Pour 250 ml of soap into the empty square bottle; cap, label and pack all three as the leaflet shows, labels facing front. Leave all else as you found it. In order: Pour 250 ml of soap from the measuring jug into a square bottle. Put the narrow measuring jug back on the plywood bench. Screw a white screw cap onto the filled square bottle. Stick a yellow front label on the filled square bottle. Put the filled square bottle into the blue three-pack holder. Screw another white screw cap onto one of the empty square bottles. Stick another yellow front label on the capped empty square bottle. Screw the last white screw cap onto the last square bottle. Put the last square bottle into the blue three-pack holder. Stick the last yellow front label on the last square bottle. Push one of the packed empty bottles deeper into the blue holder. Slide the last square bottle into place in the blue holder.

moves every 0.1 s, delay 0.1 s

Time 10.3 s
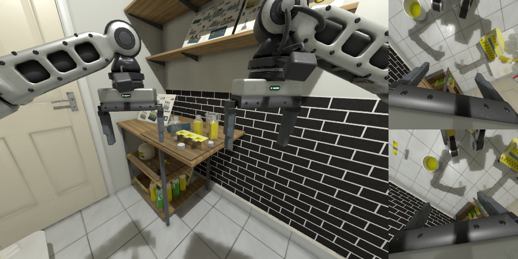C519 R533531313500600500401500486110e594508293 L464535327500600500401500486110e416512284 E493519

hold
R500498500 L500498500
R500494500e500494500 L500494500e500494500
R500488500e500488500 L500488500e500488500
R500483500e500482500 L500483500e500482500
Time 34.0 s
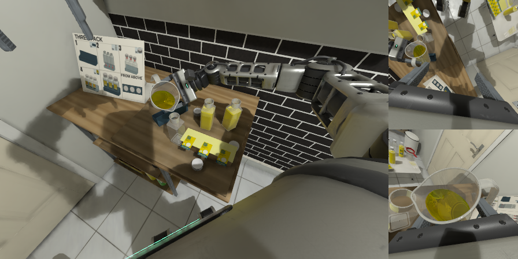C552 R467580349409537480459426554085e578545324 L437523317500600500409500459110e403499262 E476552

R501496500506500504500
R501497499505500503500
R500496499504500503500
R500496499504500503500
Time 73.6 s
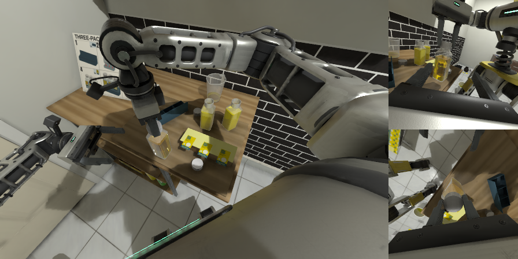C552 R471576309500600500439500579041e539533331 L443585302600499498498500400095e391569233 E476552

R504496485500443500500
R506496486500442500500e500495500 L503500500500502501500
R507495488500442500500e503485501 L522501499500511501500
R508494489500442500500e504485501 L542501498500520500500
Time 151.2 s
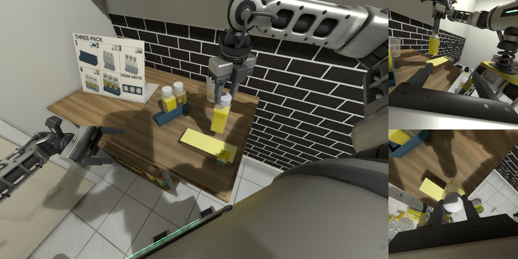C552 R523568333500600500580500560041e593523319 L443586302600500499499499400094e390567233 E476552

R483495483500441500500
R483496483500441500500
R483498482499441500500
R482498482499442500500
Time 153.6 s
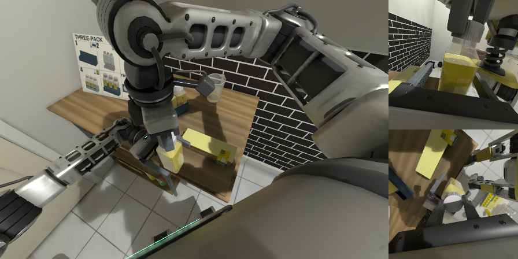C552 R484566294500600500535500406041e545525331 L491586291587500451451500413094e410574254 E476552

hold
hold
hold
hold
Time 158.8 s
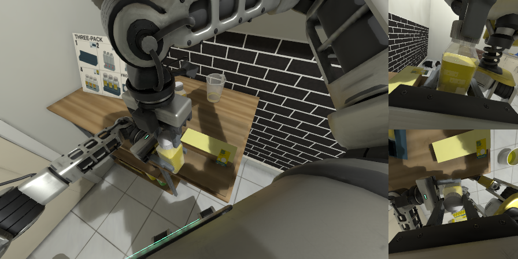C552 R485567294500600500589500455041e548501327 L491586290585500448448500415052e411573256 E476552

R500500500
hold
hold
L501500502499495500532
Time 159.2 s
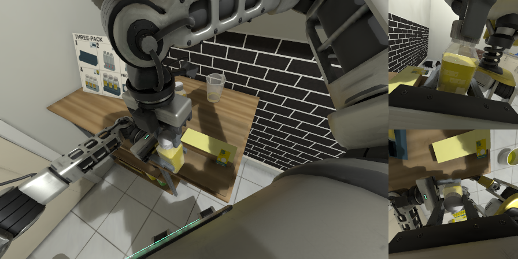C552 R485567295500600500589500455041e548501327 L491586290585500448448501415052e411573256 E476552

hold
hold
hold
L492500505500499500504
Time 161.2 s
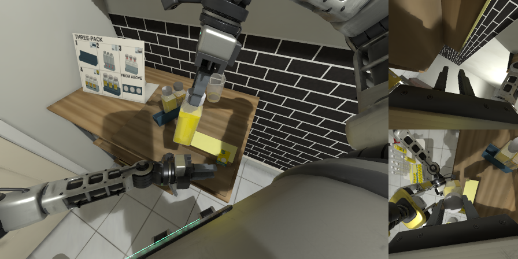C552 R503547311468594488485508599041e589518321 L520605290597522512516407533024e405569254 E476552

R524495504519453517500e540514473 L508502502
R525497502519454517500e539511468
R525497500519455516500 L500500500
R526498500519455516500
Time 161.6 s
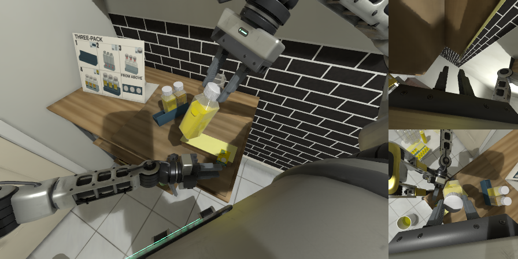C552 R513545312454588487430473566041e605524308 L522606291597522512517407534024e407570256 E476552

R527498500518455516500
R528498500518456516500
R528498499519456516500
R528498498519455516500
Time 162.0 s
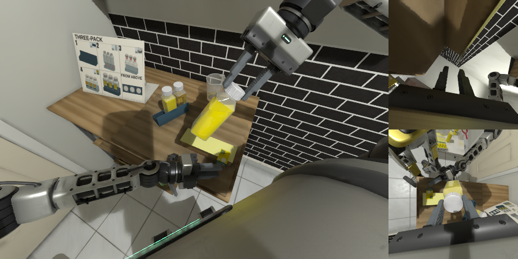C552 R525545312445580476417444502041e615526294 L522606291597522512517407533024e407570256 E476552

R528499498518455516500
R525499499516461514500
R514499500510477508500
hold
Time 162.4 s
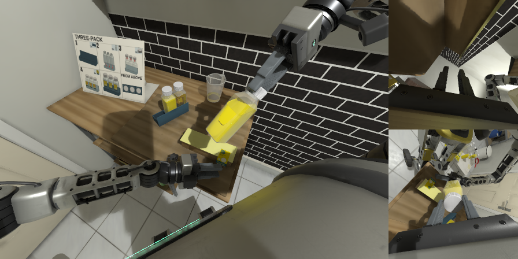C552 R535544312446577464440436452041e618525289 L522606291597522512517407533024e407570255 E476552

hold
hold
hold
R500500499499500501500
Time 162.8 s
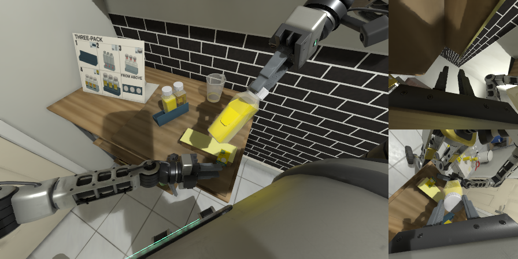C552 R535544312447577464441436450041e618525290 L522606291597522512517407533024e407570256 E476552

hold
R500499500500500501500 L500500499
R500499500500500501500
R500499500
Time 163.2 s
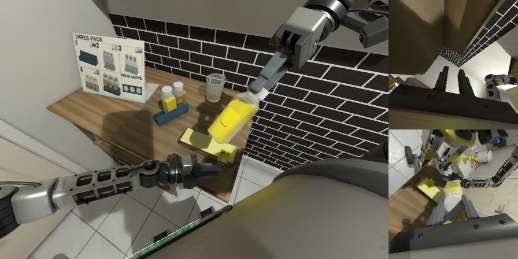C552 R535544312447577464442436450041e618525289 L522606290597522512517407533024e407570255 E476552

hold
hold
hold
hold
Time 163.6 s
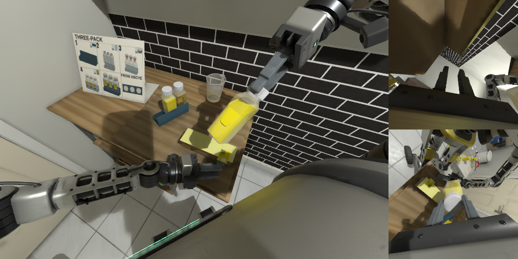C552 R535545312447576464442436450041e618525289 L522606290597522512517407533024e407570255 E476552

L503500506
L506500513
L507499515
L506499514499500499497
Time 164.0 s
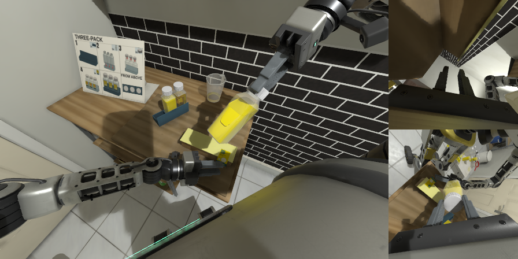C552 R535545312447577464442436450041e618525289 L524606294597522512517407533024e409570258 E476552

L504499509
L503500504500500500500
hold
hold
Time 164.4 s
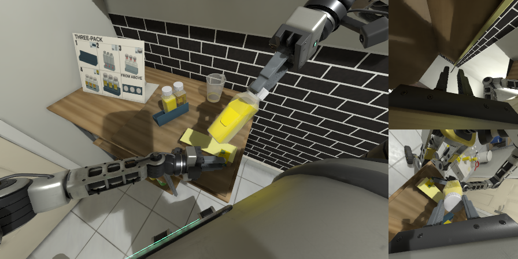C552 R535545312447576464442436450041e618525289 L525606297597521512516407534021e411570259 E476552

L499500500500500500479
hold
hold
hold
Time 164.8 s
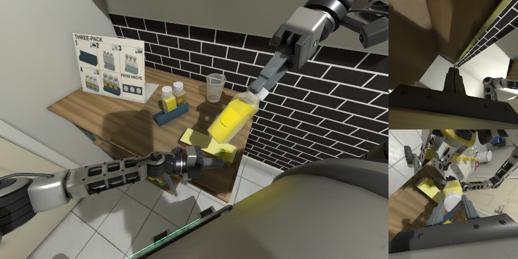C552 R535545312447576464442436450041e618525289 L525606297597521512516407534000e411570259 E476552

hold
hold
L501494501
L502486503
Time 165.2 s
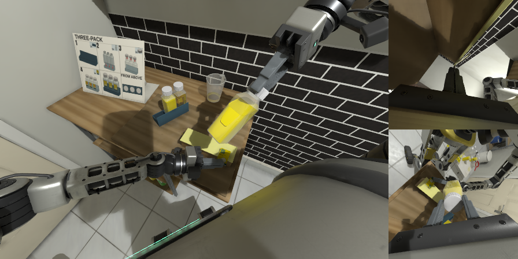C552 R535545312447576464442436450041e618525289 L525606297597521512516407534000e411570259 E476552

L503480504
L503477505
L495475501502503498500
L485472496505507496500e486485499
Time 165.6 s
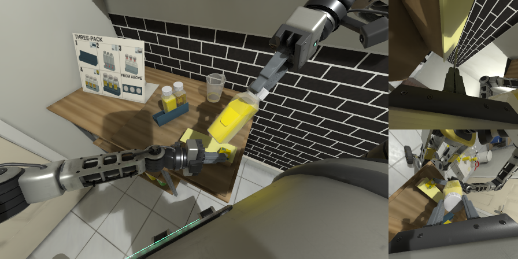C552 R535545312447576464442436450041e618525289 L525596299597521510516407533000e409563263 E476552

L475471491507511494500e480488491
R500499500 L468470487509514492500e478492486
L464471485509516491500e479494484
L463471485510516491500
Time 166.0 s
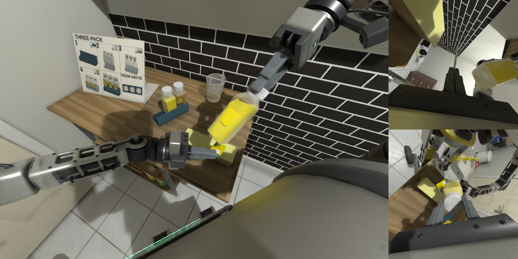C552 R535544312447576464442436450041e618525289 L512583294599510494511402519000e400558258 E476552

L463472485510516492500
R498501499 L463472485509516492500
R490510495 L463472485509516491500
R481520491 L465474486509515491500
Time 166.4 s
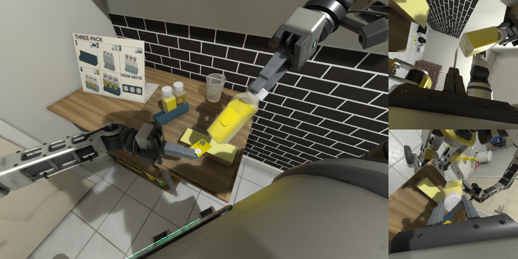C552 R533546311447576464442436450041e618525289 L497571287596501472502400503000e394555253 E476552

R476525490 L478483491506509495500
R475525490 L492494497
R475524489 L500500499500501499500
R475524489
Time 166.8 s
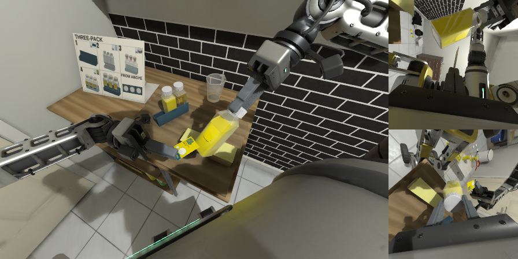C552 R523557306447577464442436450041e616527294 L491567285594498465497400498000e392554251 E476552

R475525489 L500500500
R477523490
R486514494
R495504498
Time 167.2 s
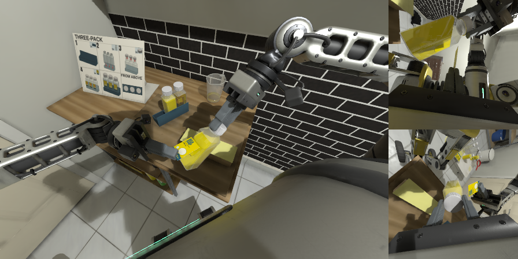C552 R514567302447577464442436450041e612530300 L491567285593498465497400498000e393554251 E476552

hold
hold
L506506506501502501500
L511513511502503502500
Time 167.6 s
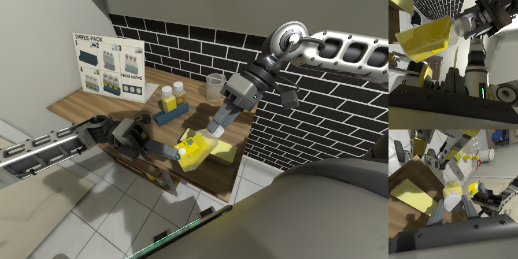C552 R514567302447577464442436450041e612530300 L492568286593498464497400497000e394554253 E476552

L511516510
L507516506500501501500
L506516504
L505515504
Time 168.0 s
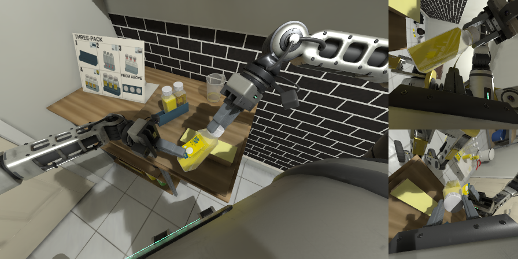C552 R514567302447577464442436450041e612530300 L495574289592500461499400496000e398556257 E476552

L504509503
hold
hold
hold
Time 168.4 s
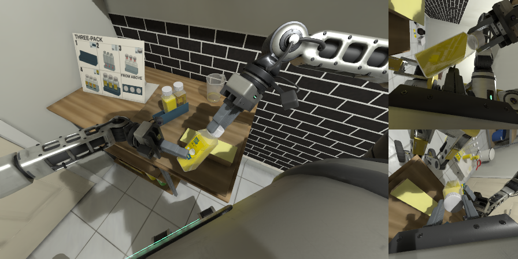C552 R514567302447577464442436450041e612530300 L497577290592500461499400497000e400558258 E476552

hold
hold
hold
hold
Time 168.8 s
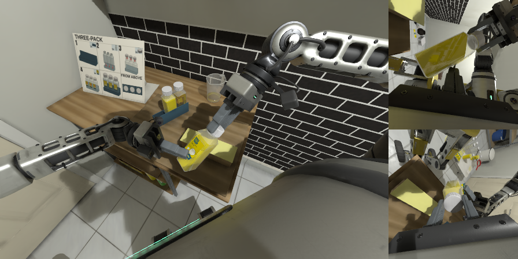C552 R514567302447577464442436450041e612530300 L497577290592500462499400497000e400558258 E476552

hold
hold
hold
L499501500500500500512
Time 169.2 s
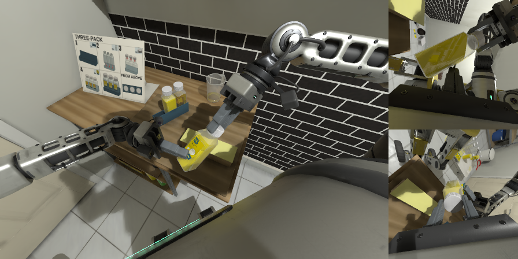C552 R514567302447577464442436450041e612530300 L497577290592500462499400497000e400558258 E476552

hold
hold
hold
hold
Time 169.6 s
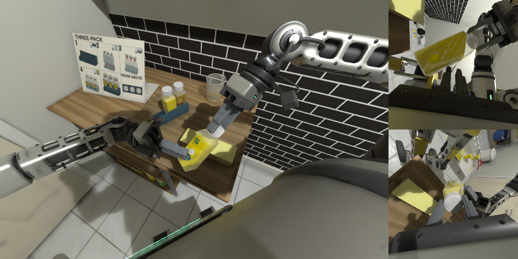C552 R514567302447577465441437450041e611530300 L496577290592500461498400497011e400559258 E476552

L497504498
L493508495
L491510494
L492509495
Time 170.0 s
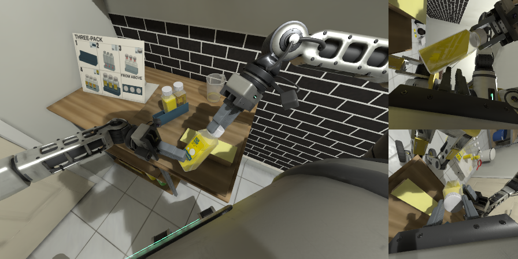C552 R514567302447577464442436450041e612530300 L494579288592500462499400497012e399559256 E476552

L495505497
hold
hold
hold
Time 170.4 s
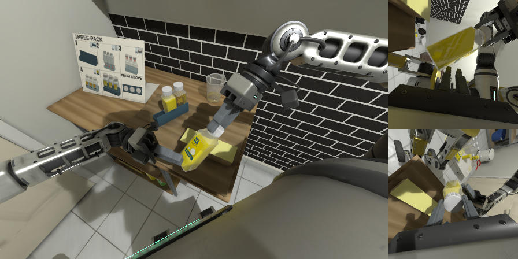C552 R514567302447576464442436450041e612530300 L493581288592500462499400497012e398560255 E476552

L499496499501500501488
L499492499
L506488503501499500500
L514488508e506494511
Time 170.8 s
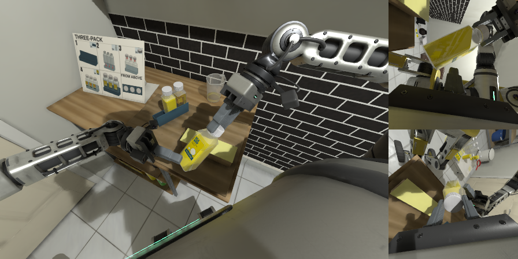C552 R514567302447576464442436450041e612530300 L492578287592501462500400496000e397558255 E476552

L513493508
L507500505
L504505503
L504506503
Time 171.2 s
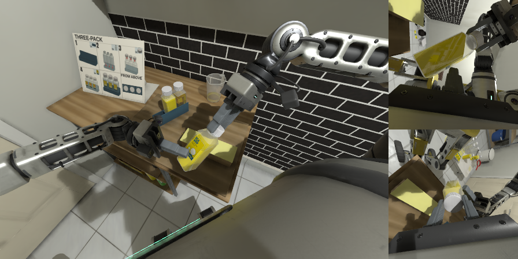C552 R514567302447577464442436450041e612530300 L497576290593501462499400495000e400557259 E476552

L504504502
L502500500
L501491500
L501483500
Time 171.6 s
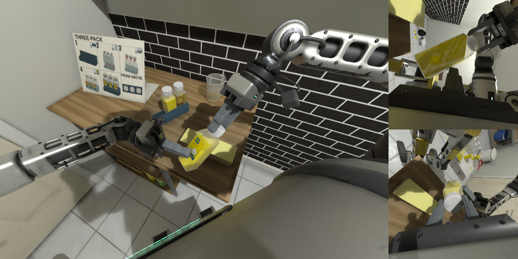C552 R514567303448578465441437449041e611530300 L498577291593501462499400496000e401558259 E476552

L504486502
L506495503
L507501504
L505504503
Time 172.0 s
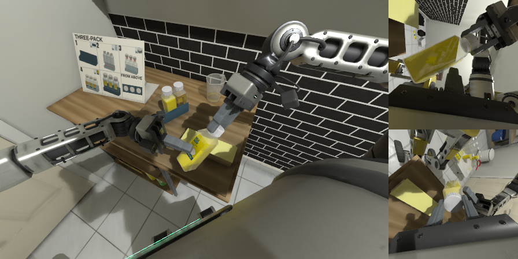C552 R514567302447576464442436450041e612530300 L500573292593501462499400495000e401556260 E476552

L503503502
L501500501
L501491501
L502483501
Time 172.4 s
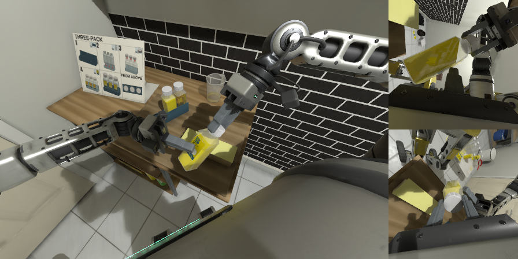C552 R514566303447577464441437450041e612530300 L500572292593501462499400496000e402556261 E476552

L505486502
L506496503
L506502504
L504504503
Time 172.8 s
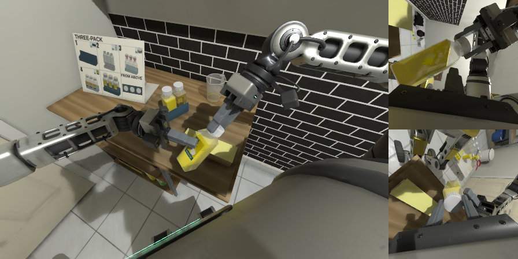C552 R514567302447576464442436450041e612530300 L502569293593501462499400495000e402555262 E476552

hold
hold
hold
L490500494
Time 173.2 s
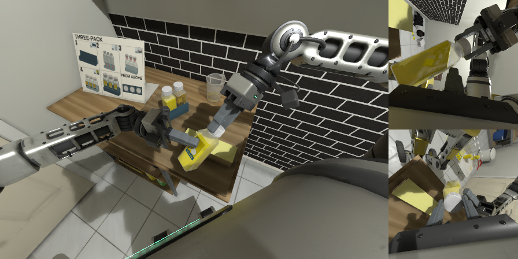C552 R514567303447577464441437450041e612530300 L503569294592501462499400495000e403555263 E476552

R496498502499502501500 L478500489502499500513
R483500516498512495500e486500519 L466503491512498498500
R469502532497522488500e469500537 L459508499523496495534
R460502542497529484500e455500546 L452513507534494493500
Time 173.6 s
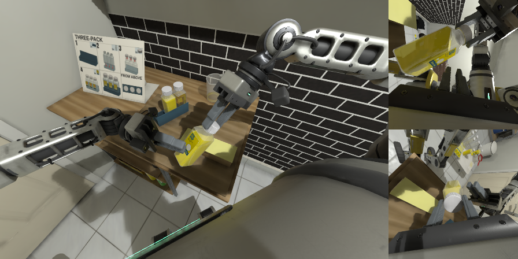C552 R507567309449581471429441462041e605530308 L490571291594504466496402478034e395555254 E476552

R458502544496532484500 L449516511540493491520
R457502544496533484500 L448517513543492491500e485507469
R458502544497532484500 L448518514544492491520e489508472
R458502544497532484500 L447517514544492491500e493510475
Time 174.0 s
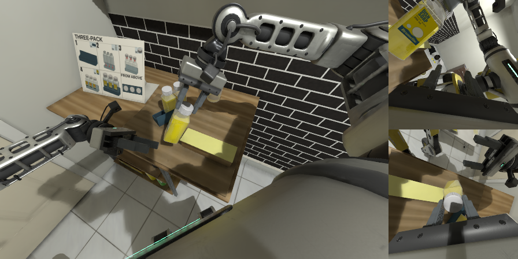C552 R491568325460590486409459498041e588529322 L471577295597509479492428431068e389557244 E476552

R459502543497533484500 L447516513544492490520e497513479
R459501543497533484500 L447515514544492490500
R460501541497532484500 L451514513541493491500
R466501536498528486500 L470509508526495495500
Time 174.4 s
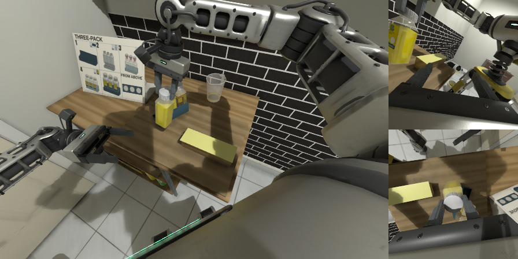C552 R472569345482598497414486548041e551522332 L446584302600502497497492400094e388564234 E476552

R472501530498523488500 L490503502
R476500526498520490500
R484500516499513493500
R494500506
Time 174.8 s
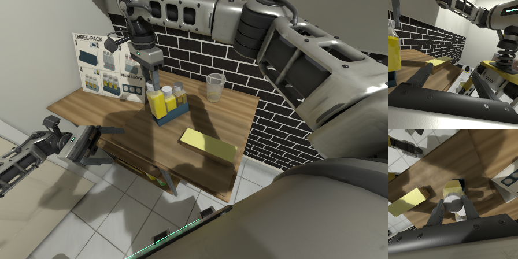C552 R461570355497600497430500571041e529520328 L443585302600501499499500400094e389564233 E476552

hold
hold
R500500500500500500500
hold
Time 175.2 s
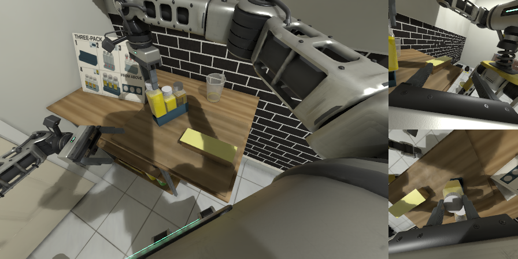C552 R461570356497600498430500571041e529520328 L443585302600501499499500400094e389564233 E476552

hold
R499500504
R497501508500500499500
R496504509
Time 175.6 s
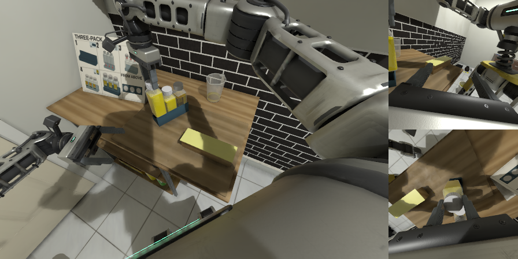C552 R461570357497600498430500571041e528520328 L443585302600501499499500400094e389564233 E476552

R497507507
R499513504
R500517502
R500522502
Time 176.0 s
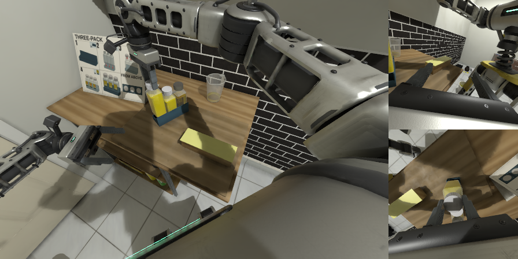C552 R460572360498600497430501571041e524522327 L443585302600501499499500400094e388564234 E476552

R500527502
R501530501
R502532500
R500525502501501500490
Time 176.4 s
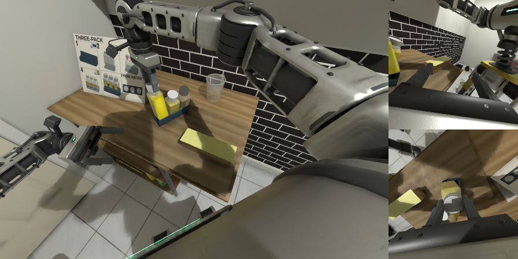C552 R460580359500600496430503572044e523525327 L443585302600501499499500400094e389564234 E476552

R498504502503500502490
R498504502503500501490
R498505502502500501500
hold
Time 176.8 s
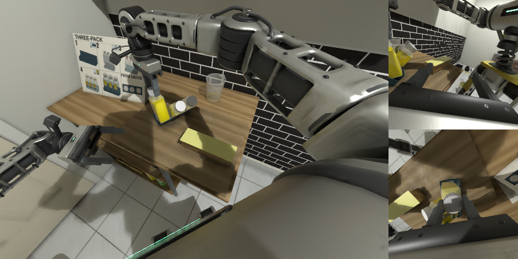C552 R460580359499600496431502572043e523525327 L443585302600501499499500400094e388564234 E476552

hold
L518505515496486503485
L534510529493471507469
R499505502 L540512533491464509500
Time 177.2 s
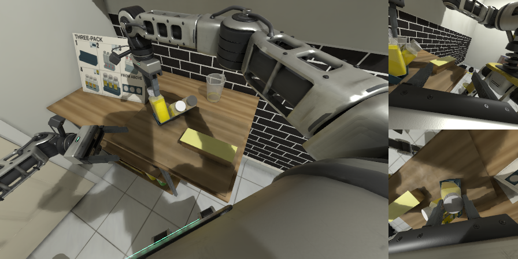C552 R460580359499600496431502572043e523525327 L450587308598506518518496402063e388565229 E476552

L537512531491465509485e500508480
L529510526493470507500e503508490
L522506521495476505500e501500501
L518505518495480504500
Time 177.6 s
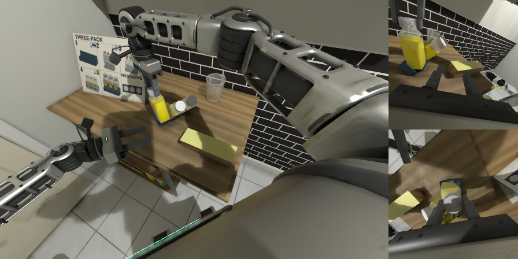C552 R460580360499600496431502572043e523525327 L463591319581520556558490419048e388567225 E476552

L519504516496482503485
L517503513497485503500
L512502511497487502500
L508504510497488503500
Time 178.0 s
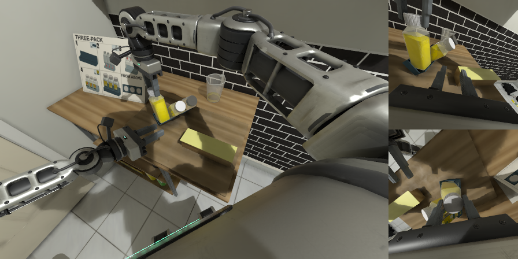C552 R460580359499600496431502572043e523525327 L471592325565526571575489435033e385553239 E476552

L508506509497488503500
L509506510497488503500
L511506510496488503484
L517507516494481505500
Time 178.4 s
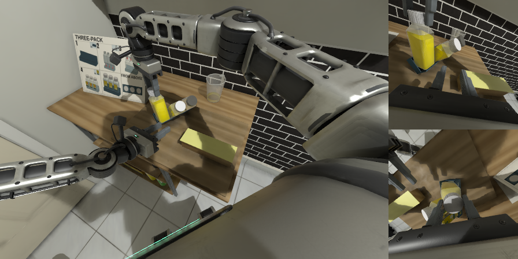C552 R460580360499600497431502572043e524525327 L475594329551531580586489450016e390545254 E476552

L524509522493472507483
L526512523491467509500e567504556
L522512521490465509500e572511545
L518509518493473506500e560512529
